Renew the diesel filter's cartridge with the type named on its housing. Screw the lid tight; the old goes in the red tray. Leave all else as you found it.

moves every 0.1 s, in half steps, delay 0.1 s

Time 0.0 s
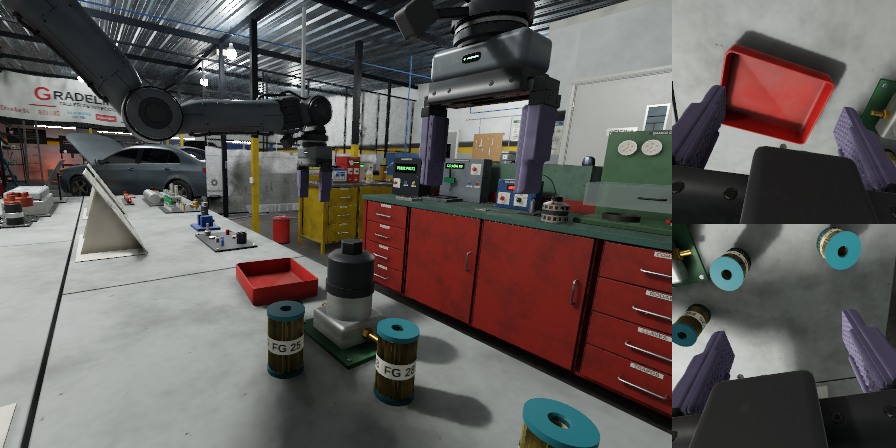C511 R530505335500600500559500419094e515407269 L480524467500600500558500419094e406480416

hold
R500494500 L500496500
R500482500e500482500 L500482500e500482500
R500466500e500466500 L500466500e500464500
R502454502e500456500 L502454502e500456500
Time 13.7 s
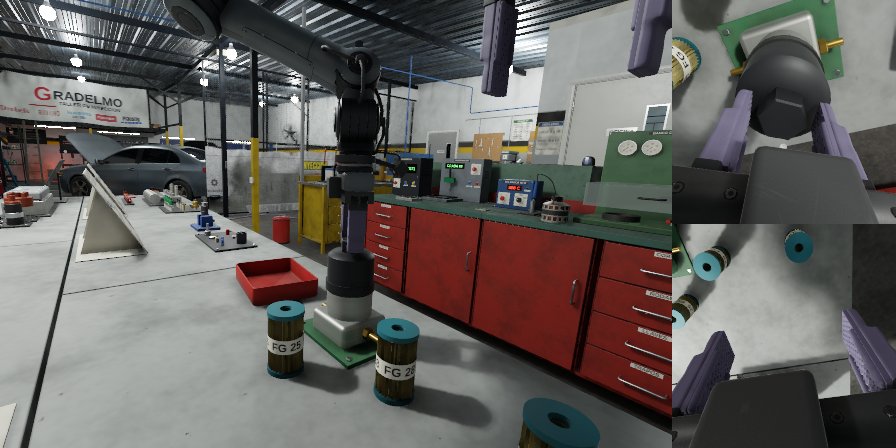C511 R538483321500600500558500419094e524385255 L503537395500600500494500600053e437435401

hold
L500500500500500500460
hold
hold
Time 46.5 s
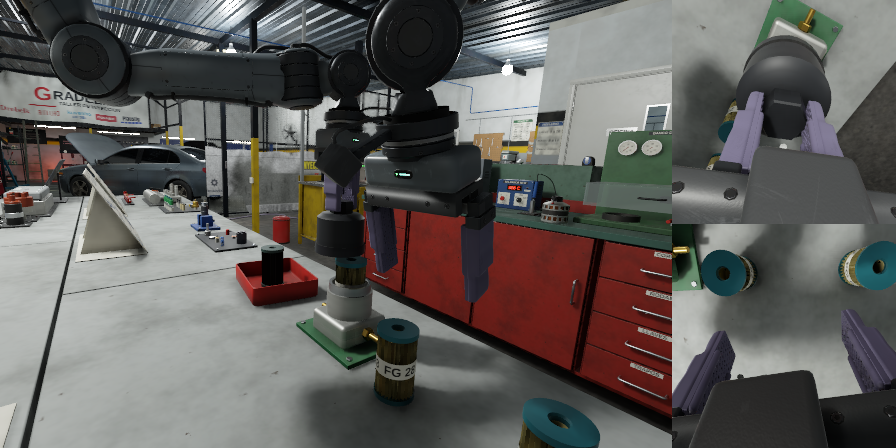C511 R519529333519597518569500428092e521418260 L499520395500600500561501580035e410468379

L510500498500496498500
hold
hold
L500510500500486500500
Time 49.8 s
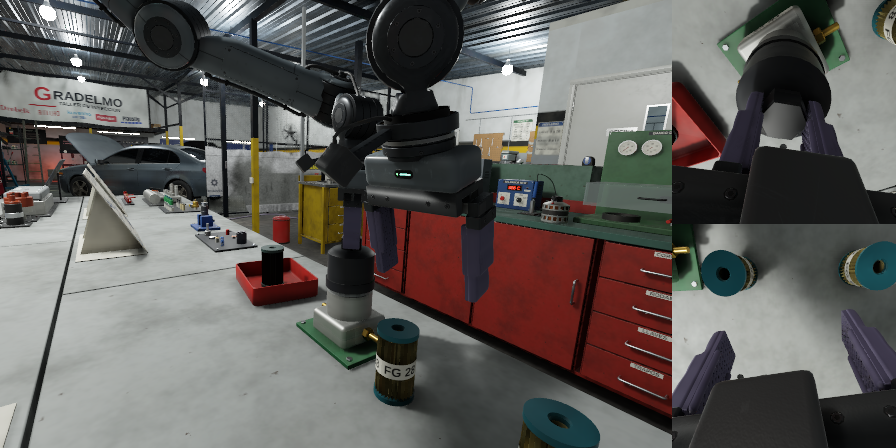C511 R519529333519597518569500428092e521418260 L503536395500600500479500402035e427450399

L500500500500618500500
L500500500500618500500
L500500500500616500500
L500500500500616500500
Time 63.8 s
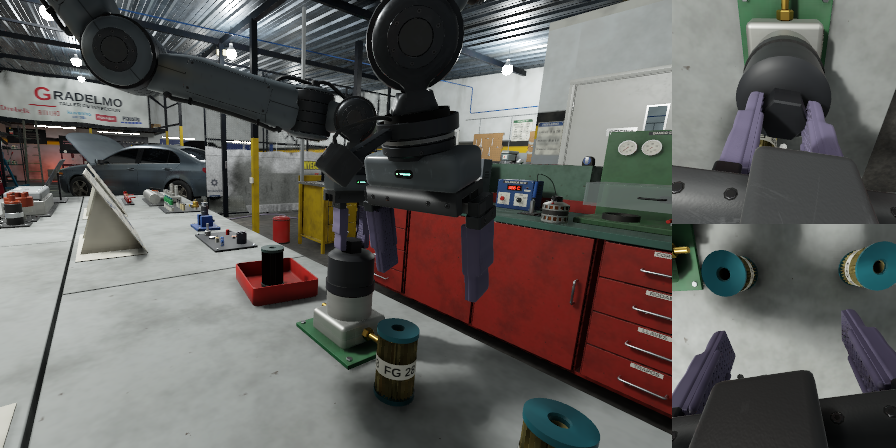C511 R519529333519597518569500428092e521418260 L503537395500600500594500534035e416463385

L500500498500608500500
L500500498500608500500
L500500498500606500500e525472532
L500500500500606500500
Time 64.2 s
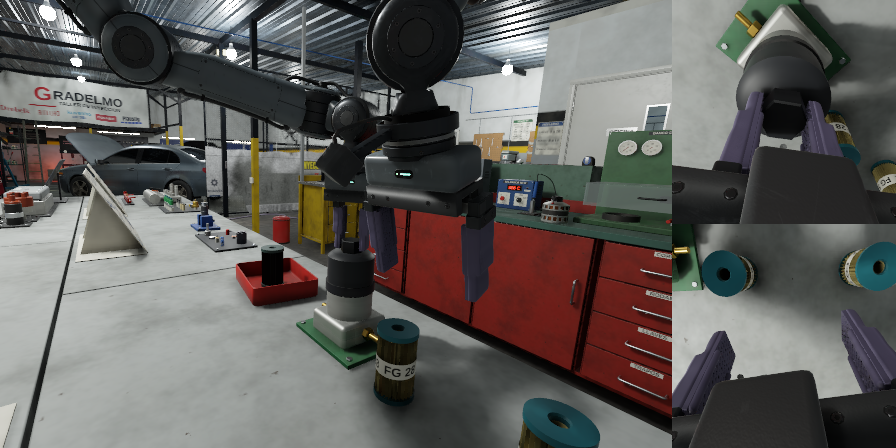C511 R519529333519597518569500428092e521418260 L503537395500600500589500453035e419460390

L500500500502608500500
L500500500502608500500
L500500500500606500500
L500500500500606500500
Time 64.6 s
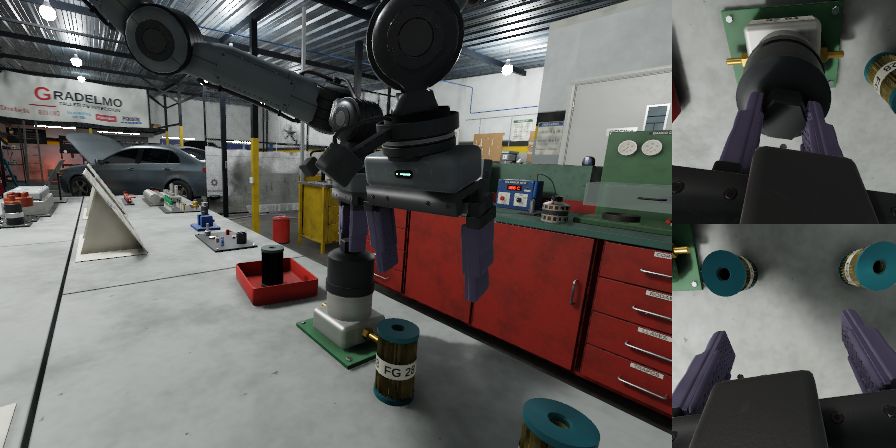C511 R519529333519597518569500428092e521418260 L503537395500600500526500403035e425453396

L500500500500608500500
L500500500500608500500
L500500500500608500500
L500500500500608500500
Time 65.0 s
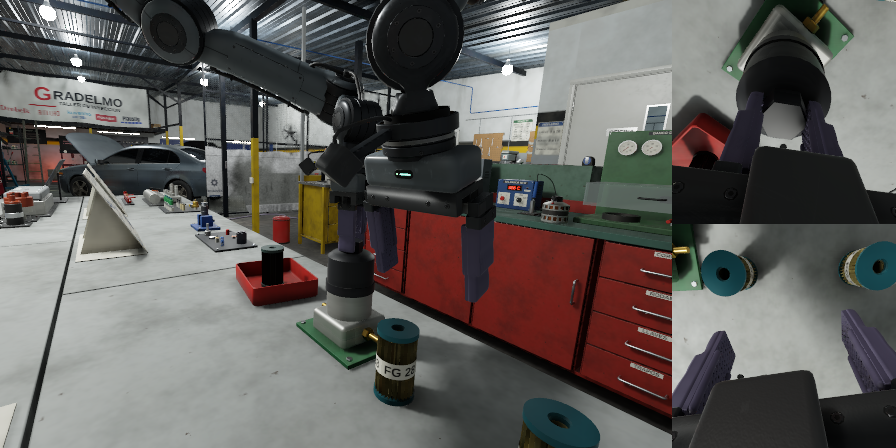C511 R519529333519597518569500428092e521418260 L503538395500600500447500415035e429447399

L500500500500608500500
L500500500500606500500
L500500500500608500500
L500500500500608500500
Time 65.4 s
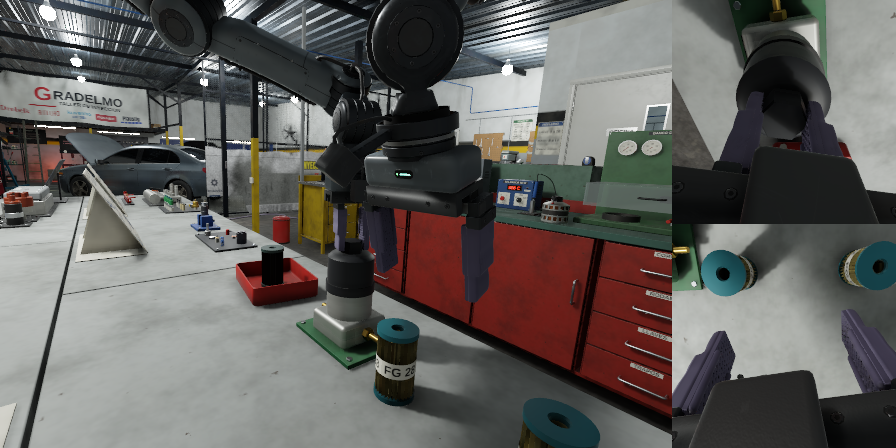C511 R519529333519597518569500428092e521418260 L503538395500600500402500481035e433442400

L500500500500606500500
L500500500500608500500
L500500500500608500500
L500500500500608500500
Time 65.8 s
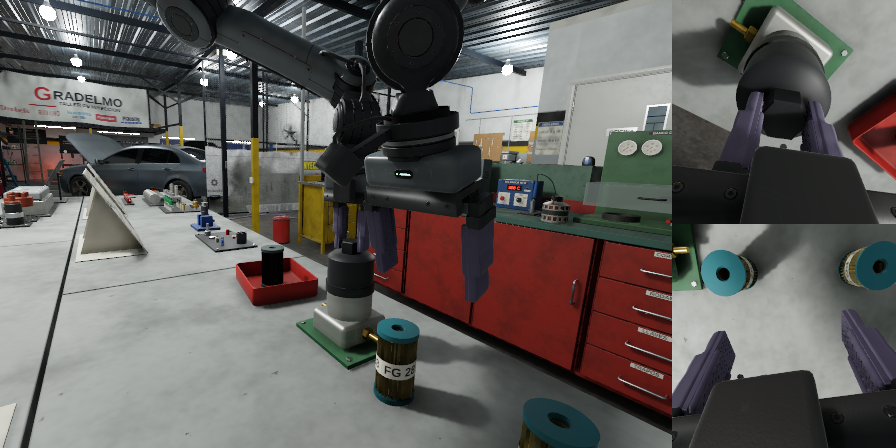C511 R519529333519597518569500428092e521418260 L503538395500600500419500559035e435438401

L500500500500608500500
L500500500500606500500
L500500500500590500500
L500500500500568500500
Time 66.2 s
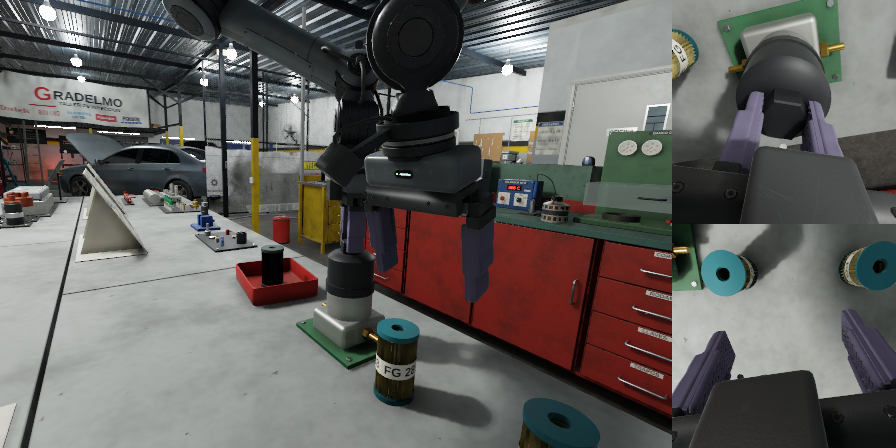C511 R519529333519597518569500428092e521418260 L503538395500600500487500599035e437435401

L500500500500540500500
L500500500500518500490
L500500500500494500490
L500500500500492500490
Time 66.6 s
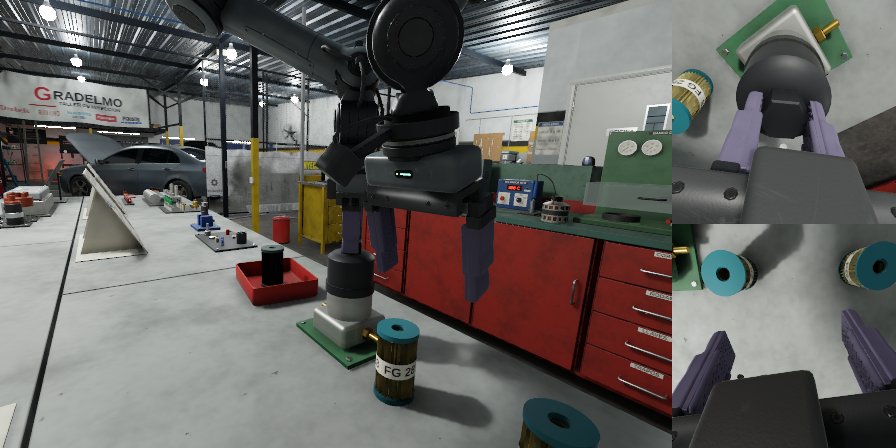C511 R519529333519597518569500428092e521418260 L503538395500600500516500599036e438434401

hold
hold
hold
L500500500500502500521
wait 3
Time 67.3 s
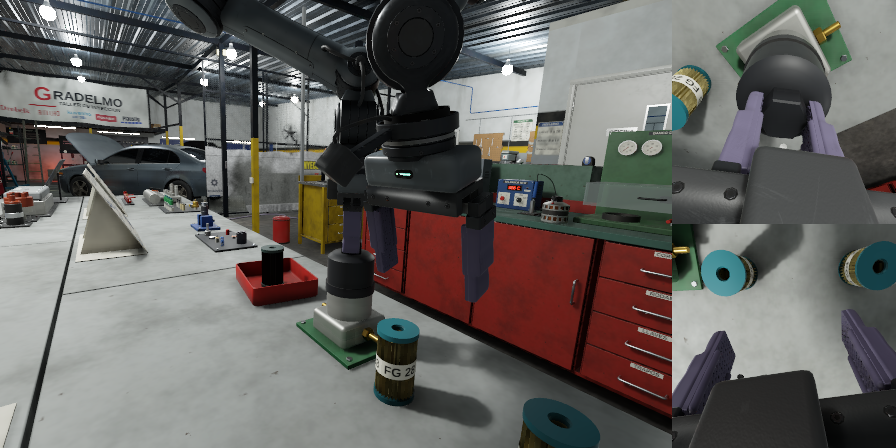C511 R519529333519597518569500428092e521418260 L503538395500600500512500599035e438434401

hold
hold
L500490500
L500470500
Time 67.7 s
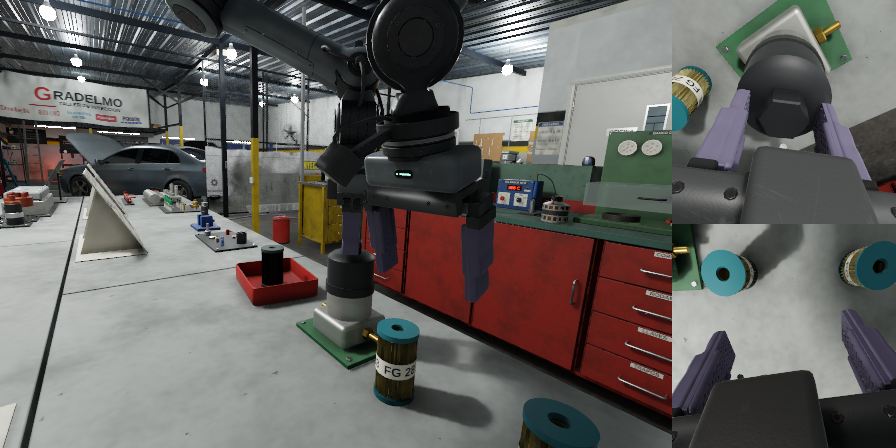C511 R519529333519597518569500428092e521418260 L503538395500600500513500599056e438434401

L500446502500494500515
L498424500500484500500
L498420500500476500524
L500432502500478500500
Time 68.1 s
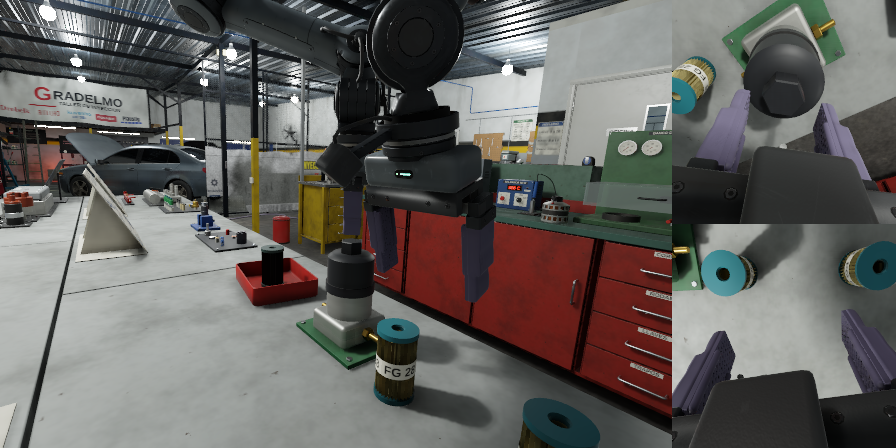C511 R519529333519597518569500428092e521418260 L503527395500600500507500600056e436431409

L500456500500486502500
hold
hold
L498502498
